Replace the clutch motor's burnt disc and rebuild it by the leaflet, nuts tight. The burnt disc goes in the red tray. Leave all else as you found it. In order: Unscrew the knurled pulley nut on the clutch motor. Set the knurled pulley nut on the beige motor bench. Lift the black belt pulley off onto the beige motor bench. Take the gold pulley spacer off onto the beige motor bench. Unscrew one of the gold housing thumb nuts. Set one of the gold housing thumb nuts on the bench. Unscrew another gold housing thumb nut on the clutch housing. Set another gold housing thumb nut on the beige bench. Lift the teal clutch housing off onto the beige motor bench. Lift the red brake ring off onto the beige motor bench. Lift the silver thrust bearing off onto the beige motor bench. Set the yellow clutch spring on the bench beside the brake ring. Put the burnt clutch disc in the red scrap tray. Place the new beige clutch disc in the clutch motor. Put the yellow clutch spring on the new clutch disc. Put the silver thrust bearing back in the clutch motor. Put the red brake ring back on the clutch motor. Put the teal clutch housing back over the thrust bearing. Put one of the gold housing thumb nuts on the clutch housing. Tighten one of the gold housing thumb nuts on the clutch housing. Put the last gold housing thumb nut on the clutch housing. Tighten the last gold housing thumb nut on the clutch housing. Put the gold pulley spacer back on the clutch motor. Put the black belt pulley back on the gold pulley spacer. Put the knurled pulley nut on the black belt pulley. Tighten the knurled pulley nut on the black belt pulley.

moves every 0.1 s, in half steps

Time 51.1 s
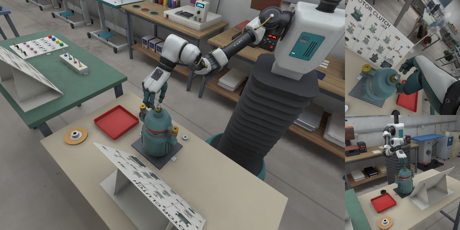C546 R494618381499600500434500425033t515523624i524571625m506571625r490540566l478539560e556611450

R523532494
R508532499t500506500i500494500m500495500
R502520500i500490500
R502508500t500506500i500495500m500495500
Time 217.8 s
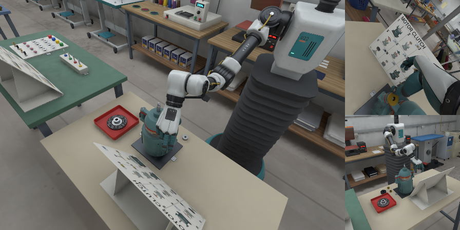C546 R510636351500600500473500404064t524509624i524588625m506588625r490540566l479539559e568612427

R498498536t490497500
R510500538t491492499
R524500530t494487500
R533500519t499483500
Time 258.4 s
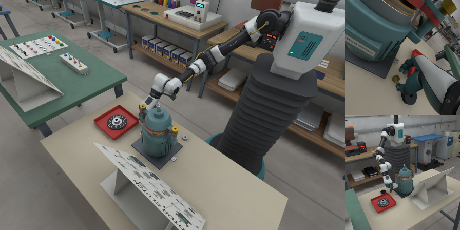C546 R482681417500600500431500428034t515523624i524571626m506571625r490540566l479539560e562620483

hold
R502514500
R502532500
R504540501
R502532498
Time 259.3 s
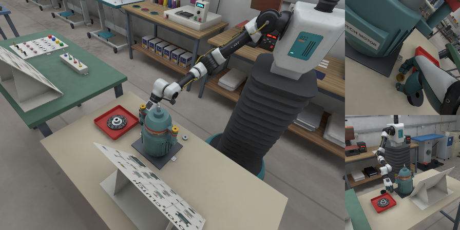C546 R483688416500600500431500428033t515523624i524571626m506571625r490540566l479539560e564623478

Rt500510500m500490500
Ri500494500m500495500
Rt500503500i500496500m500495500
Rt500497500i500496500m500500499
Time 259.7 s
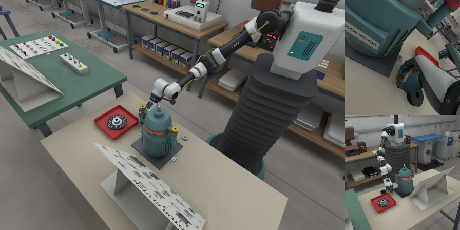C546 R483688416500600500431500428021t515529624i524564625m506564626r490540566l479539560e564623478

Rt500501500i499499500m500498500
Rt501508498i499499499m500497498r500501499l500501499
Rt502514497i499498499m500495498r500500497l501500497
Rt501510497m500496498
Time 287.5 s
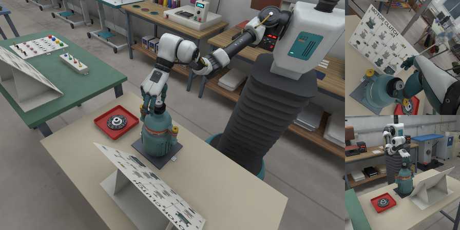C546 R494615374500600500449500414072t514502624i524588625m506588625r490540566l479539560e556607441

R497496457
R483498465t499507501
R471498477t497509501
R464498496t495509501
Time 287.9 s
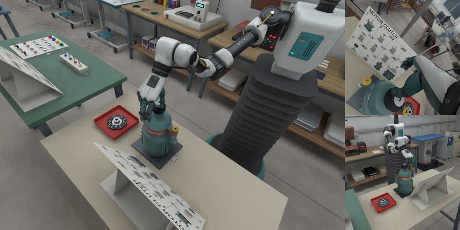C546 R492615366501600500449501414069t520505625i524588625m506588625r490540566l479539560e557603433

R465496515t493507500
R477496531500498502500t492503499
R490496539t492499499
R510498540t494495499
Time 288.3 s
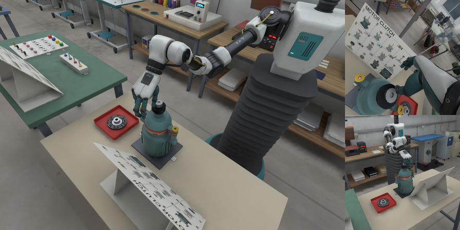C546 R487615371500600500449500414058t513515624i524588625m506588625r490540566l479539560e554602436

R522498538t496491500
R535498524t500489500
R539498508t504487500
R538498490t507490500
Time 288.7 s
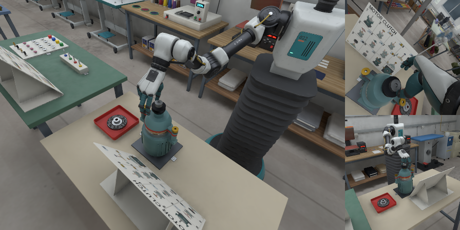C546 R491615375500600500449500414067t506506623i524588625m506588625r490540566l479539560e554606442

R530498474t510494500
R516498464t510499501
R500498460t510503501
R483498467t506507501
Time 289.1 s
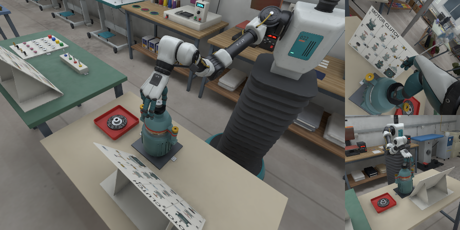C546 R494615369500600500449500414076t519497624i524588625m506588625r490540566l479539560e557606437

R471498477t501509501
R466498497t497509501
R470496513t494509500
R477496531t492506500
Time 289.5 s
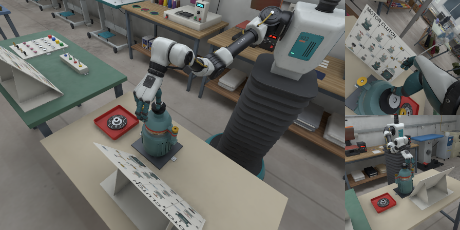C546 R489616367500600500449500414066t523508625i524588625m506588625r490540566l479539560e556602433

R490496539t490501499
R508498542t490496500
R522500540t492490500
R534500526t496486500
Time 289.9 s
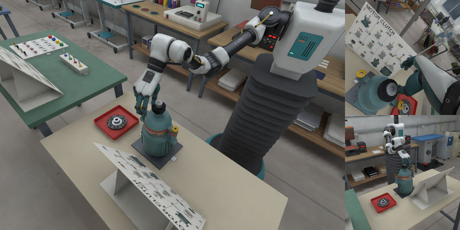C546 R488615373500600500449500414055t510518624i524588625m506588625r490540566l479539560e554604440

R541500510t501483500
R540498490t505487500
R532498475t508492500
R516498464t509498500
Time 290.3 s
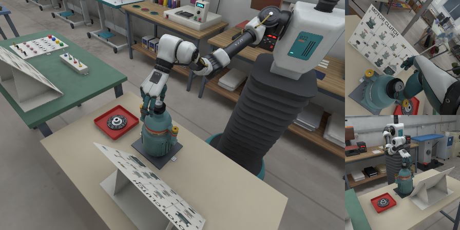C546 R494616373500600500449500414076t510497623i524588625m506588625r490540566l479539560e556607441

R498498461t508502500
R483498467t506506501
R471496477t501508501
R466496497t497509501
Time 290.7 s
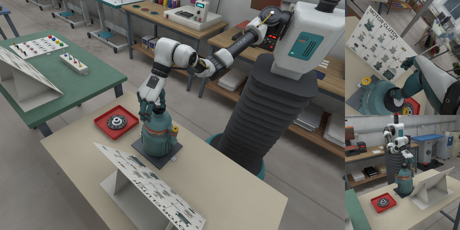C546 R492616367501600500449500414075t522498624i524588625m506588625r490540566l479539560e557604434

R468496513t494509500
R477498531t491506500
R488498539t490501500
R499498532t490496500
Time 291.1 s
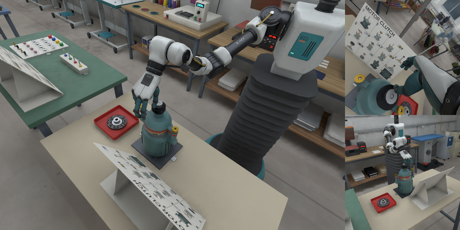C546 R487616370500600500449500414058t517516624i524588625m506588625r490540566l479539560e555602436

R503498521t492491500
Rt495488500
Rt499488500
R506498503t501489499
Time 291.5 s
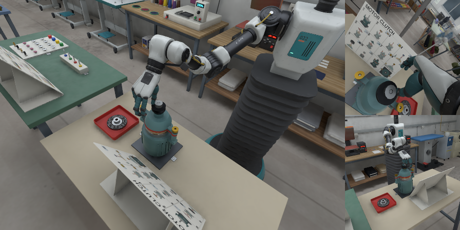C546 R487616372500600500449500414064t509509624i524588625m506588625r490540566l479539560e554602438

Rt504490499
R507498505t505492499
R511496510t506493500
R512496512t507495500
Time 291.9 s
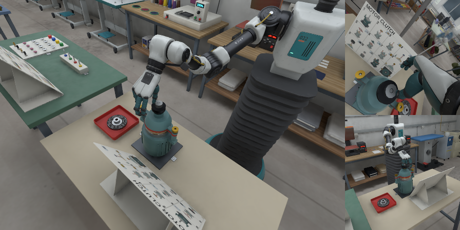C546 R487616372500600500450500414070t509503624i524588625m506588625r490540566l479539560e554603438

R514496512t509495500
R517496511t509497500
R519496507t509498500
R519496505t509500501
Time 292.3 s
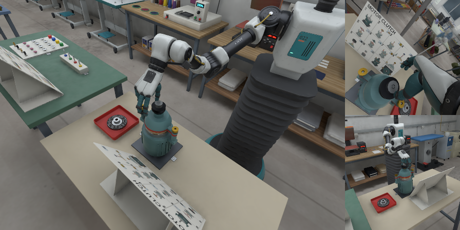C546 R489616374500600500450500414073t512500623i524588625m506588625r490540566l479539560e554605441

R520498503t509502501
R520498501t510503501
R521498497t509506501
R519496495t505508501
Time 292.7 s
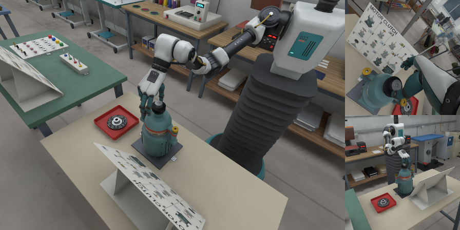C546 R492616375500600500450500414075t518498624i524588625m506588625r490540566l479539560e555606442

R517498495t504509501
R514496490t503510501
R512496490t500510500
R510496487t498509500
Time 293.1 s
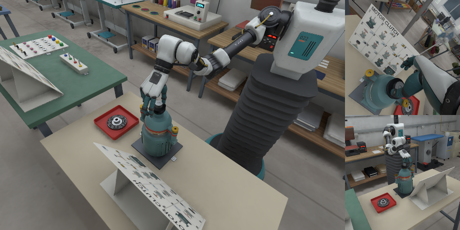C546 R494616373500600500450500414071t521502624i524588625m506588625r490540566l479539560e556607441

R508496489t497510500
R504496486t497510500
R502494484t497511500
R501494482t497512500
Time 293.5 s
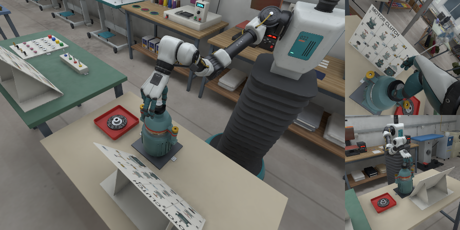C546 R495616372500600500449500414073t518500624i524588625m506588625r490540566l479539560e557607439

R497494481t497514500
R502498500500500500500t496515500
Rt494510500
R504498513t493507500
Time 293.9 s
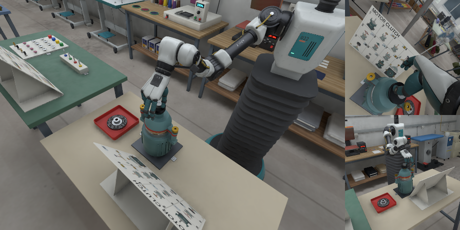C546 R495616370501600500449501414061t519513624i524588625m506588625r490540566l479539560e557607438

Rt492502500
Rt491500500
Rt491498500
Rt490497500
R503496505500500502500t490496499
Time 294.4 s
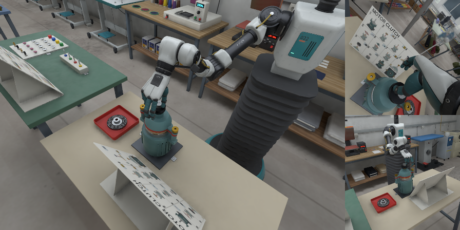C546 R495616370501600500449500414061t518512625i524588625m506588625r490540566l479539560e557607438

R516496504t490495499
R522492503t495508499i500491500m500490500
R518478503t499510500i500488500m500488501
R509468505500496500500t502510500i500489500m500488500
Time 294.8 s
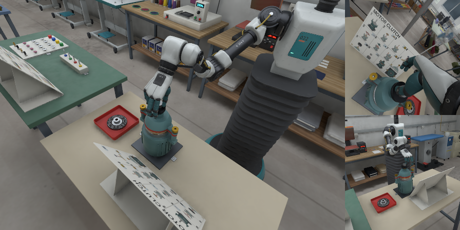C546 R498615371500600500449500414050t513516624i524580626m506581625r490540566l479539560e558608439

R504472511500488500500t502503500i500499500m500498500
R503486523500478500500t502511498i500495499m500495498r500500498l500500498
R501494533500468500500t501500500i500497500m500498500r499500500l499500500
R500496536500462500500t501504500i500496500m500496500l500501500
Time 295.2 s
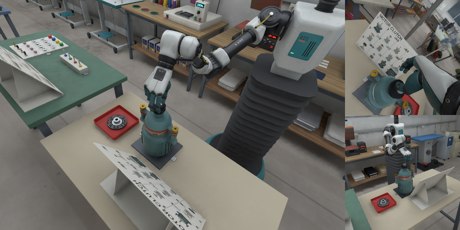C546 R498612374500600500460500409034t515525624i524574625m506574624r490540565l479539558e554606443

R499496534500460500500t500495501m500499501r500500501l500500501
R499496530500464500500
R500496524500472500500
R503494519500482500500t500499500
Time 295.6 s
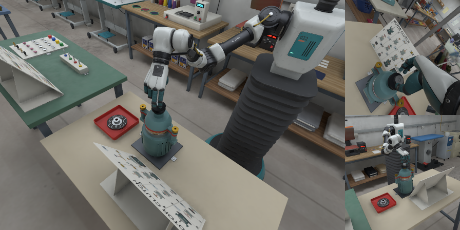C546 R497612379500600500482500402038t515521625i524573625m506573625r490540566l478539559e550604450

hold
R503496505
hold
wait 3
R502496502
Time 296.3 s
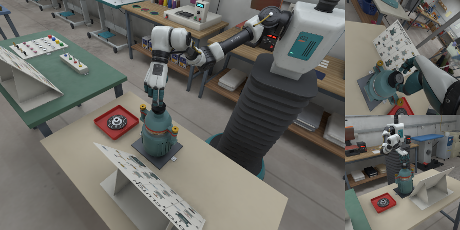C546 R497612381500600500485500401038t515521625i524573625m506573625r490540566l478539559e549603452

hold
hold
hold
R502504500
R500510498
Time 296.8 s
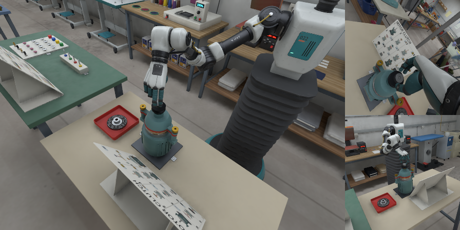C546 R497613381500600500485500401038t515521625i524573625m506573625r490540566l478539559e549603452

R500518498
R500518498
R502512500
hold
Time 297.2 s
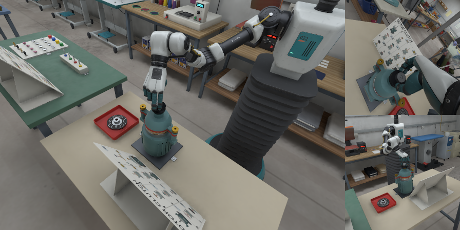C546 R496616380500600500485500401038t515521625i524573625m506573625r490540566l478539559e550604452

hold
Rt500507500i500494500m500494500
Rt500513500i500488500m500488500
Rt500506500i500494500m500494500
Rt501508498i500497499m500497498r500500499l501500499
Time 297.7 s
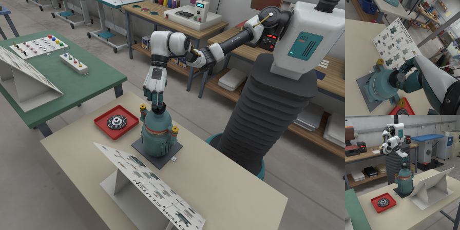C546 R496616380500600500485500401025t515527625i524566626m506567626r490540566l478539559e550604452

Rt502520493i499493497m500492495r500500497l501500498
Rt503532487i498486495m499486493l501500497
Rt503531487i498486495m499485494r500500497
Rt503531487i497484495m499483494r500500497l501500497
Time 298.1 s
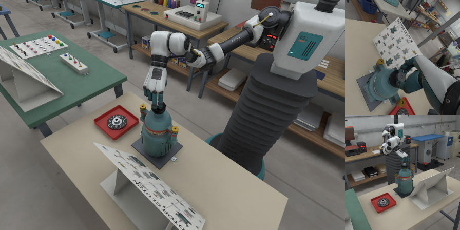C546 R496616381500600500485500401022t515529624i524566625m506567625r490540563l479539557e550604452

Rr500500497
Rr500500497l500500498
Ri498485495r500500497l500500498
hold
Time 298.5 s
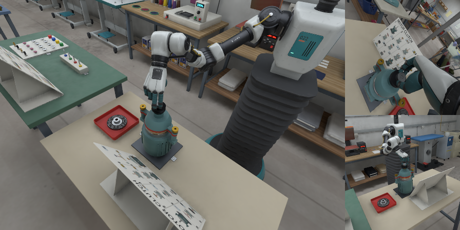C546 R497616380500600500485500401022t515529624i523565625m505567625r490540559l479539554e550604452

R502494500500512500500r500501498l500501498
R502494500500534500500
R502494500500552500500
R502494500500562502500r499501499l500501499
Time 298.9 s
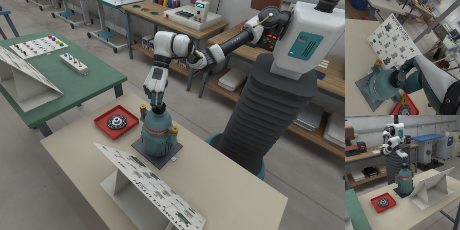C546 R497616380500600500469500405022t514529624i524565625m505567625r491541558l479540552e551607452

R502494502500564502500
R500494502500564500500
R500494502500564500500t509532487m500482492r500501499l500501499
R500494502500564500500
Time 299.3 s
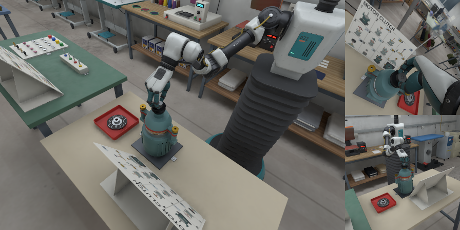C546 R497616380501600500439500421021t509529623i524564625m505567625r490541557l478541551e556612448

R499494504502564502500
R499494504502564500500t513531487r500501499
R499494504502558500500
R499494506502544500500t517531487
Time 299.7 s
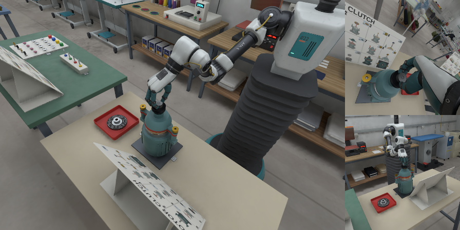C546 R497616380501600499414500450020t506530623i525563625m506567625r490542556l478542551e562614440

R501494504500530502500
R504494503500524502500t517531487i497485495m500485494
R504494501502524500500
R504494501502524500500t518531487
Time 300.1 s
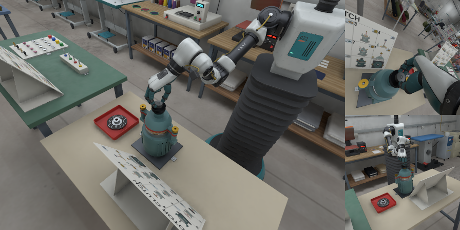C546 R496616381500600500405500469020t507530623i525565625m507565625r490543556l478542551e565614436

R504494501500524500500
R504494501500522500500t520532486i496484494m499484493
R504494501500522500500
R504494499500522500500t522532486i495482493m499486493
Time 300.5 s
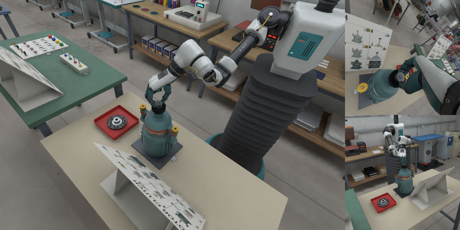C546 R496616381500600500402500482019t507531623i526565625m507564625r490543556l478542551e566614432

R504494499500524500500
R504496501500498500500
Rm500494497
hold
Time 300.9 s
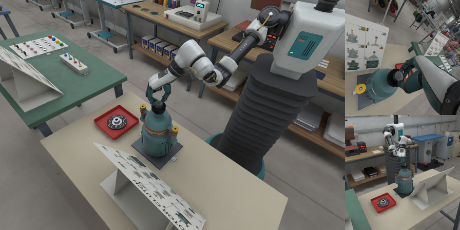C546 R496616382499600500401499485015t513532623i523566625m506557621r490543556l478542551e566614433

Rt518531485i498480493m500497499
hold
Rt515525490i498483495m500498500
R505494479t506510497i498493498m500499499
R507494471t500499500i499501500m500501500
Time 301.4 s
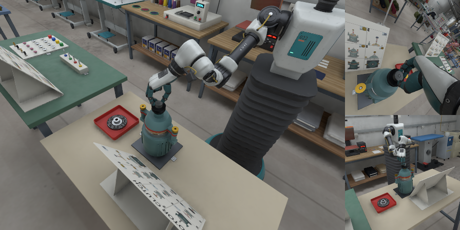C546 R496616382499600501401500485017t511531623i523567625m506558622r490543556l478542551e567614432

R507494471t500497500i500503500m500503500
R508494475t503496500i500505500m500504500
Rt507490500i500510500m501511501r500498503l500499501
R508498487498494500500t507491500i500506500m501512501r500498506l501498505
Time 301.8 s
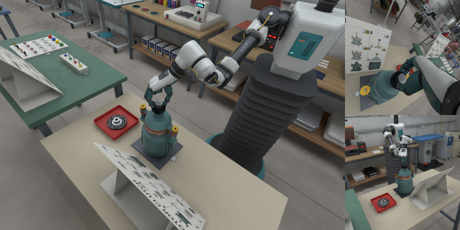C546 R497616378500600500401499484035t514522624i523574625m506570624r490541557l478541551e567613429

R505500497500468500500t504493500i501502500m501511501r500499504l500498504
R501498504500434500500t501499501m500504501r500501505l501499506
R499496508500410500500m500500501r500500505
R501496506500400500500r500499505l501500504
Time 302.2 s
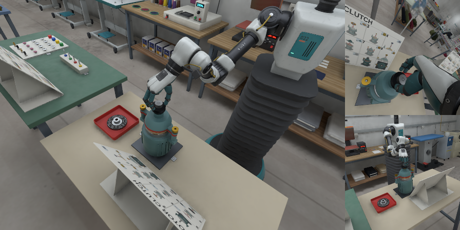C546 R497616378500600500412500453043t516518624i524575625m506576625r490541563l479539557e563614437

R504496501500400500500t499501500m500498500l500500502
R504494499498398500500m500499500
R504496499498400500500
R504496501498406500500
